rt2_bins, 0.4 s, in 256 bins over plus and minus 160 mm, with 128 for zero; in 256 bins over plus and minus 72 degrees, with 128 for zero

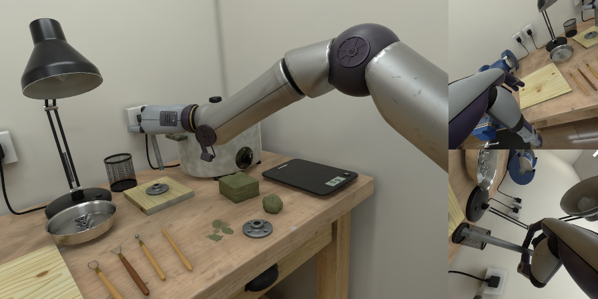R 808 -22 1082, 98 -5 -17, 9 97 24, 0, tips 16 42 112, 24 63 112, 5 32 78, -11 28 71. L 352 324 1143, 0 0 -100, -93 -37 0, 106, tips 17 12 136, 28 -115 137, 5 -116 138, -18 -116 134. Camera 58 182 1229, 83 -47 -30, -51 -85 -10

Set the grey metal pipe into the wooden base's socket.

0 136 133 114 127 128 129 255 128 129 127 128 129 129 128 128 128 128 128 128 128 128 128 128 128 128 0 128 128 128 128 128 128 128 128 128 128 128 128
